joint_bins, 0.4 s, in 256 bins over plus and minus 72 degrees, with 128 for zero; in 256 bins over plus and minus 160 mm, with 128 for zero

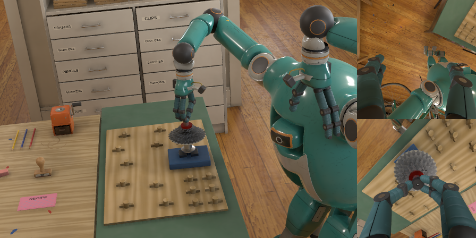R joints 64 111 -33 134 111 -81 15, 337 -331 194, 5 4 -100, 84 54 6, 12, tips 0 -15 145, 12 15 146, -12 14 146. L joints 28 137 28 96 -36 112 -56, 302 320 470, 0 0 -100, 0 -100 0, 126, tips 0 75 145, 12 -74 147, -12 -74 147. Torso joints 436. Base. Camera 1024 1226 1092, -34 -81 -47, -90 42 -7

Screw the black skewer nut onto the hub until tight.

129 121 132 130 123 118 227 1 128 128 128 128 128 128 128 128 128 128 128 128 128 128 128 128 255 128 128 128 128 128 128 128 128 128 128 128 128 128
